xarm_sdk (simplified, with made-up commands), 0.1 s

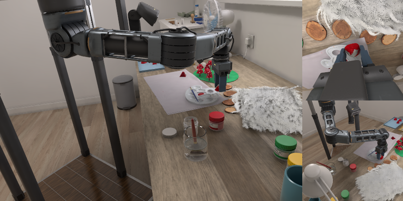R 671 454 58, 0 0 -100, 70 -72 0, 45. Camera 1074 -457 469, -61 67 -42, 77 63 -11
arm.set_servo_cartesian([670.9, 454.0, 57.6, -179.8, 0.2, 44.2])
arm.set_gripper_position(407)

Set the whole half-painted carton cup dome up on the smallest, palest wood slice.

arm.set_servo_cartesian([721.3, 428.3, 58.4, -180.0, 0.1, 44.2])
arm.set_gripper_position(394)
